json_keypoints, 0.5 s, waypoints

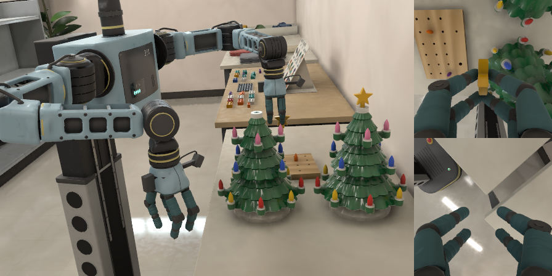R 344 -365 963, 0 0 -100, 87 -50 0, 38, tips 18 -27 131, 19 27 131, -19 27 131, -19 -27 131. L 452 207 1003, 1 0 -100, 25 -97 0, 6, tips 19 11 130, 19 -11 131, -19 -7 128, -19 4 128. Base. Camera 690 -1040 1406, -33 88 -33, 94 32 -9
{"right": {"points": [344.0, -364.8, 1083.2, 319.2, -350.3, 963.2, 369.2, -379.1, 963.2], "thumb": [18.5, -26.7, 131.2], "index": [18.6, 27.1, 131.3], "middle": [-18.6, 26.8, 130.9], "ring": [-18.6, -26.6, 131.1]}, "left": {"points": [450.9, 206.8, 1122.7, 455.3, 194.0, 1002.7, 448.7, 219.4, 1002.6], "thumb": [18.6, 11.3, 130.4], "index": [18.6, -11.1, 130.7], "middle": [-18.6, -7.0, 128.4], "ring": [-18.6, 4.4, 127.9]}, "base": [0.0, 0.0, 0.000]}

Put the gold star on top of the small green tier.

{"right": {"points": [343.8, -364.7, 1083.3, 319.1, -350.2, 963.2, 369.2, -379.0, 963.3], "thumb": [18.4, -27.3, 130.5], "index": [18.6, 27.0, 131.4], "middle": [-18.6, 27.0, 130.9], "ring": [-18.6, -26.3, 131.2]}, "left": {"points": [422.0, 123.2, 1226.9, 424.6, 114.2, 1106.8, 419.8, 133.6, 1106.9], "thumb": [18.6, 0.2, 126.1], "index": [18.6, 7.6, 121.0], "middle": [-18.6, 3.6, 123.4], "ring": [-18.6, -5.6, 123.2]}, "base": [0.1, 0.1, 0.000]}
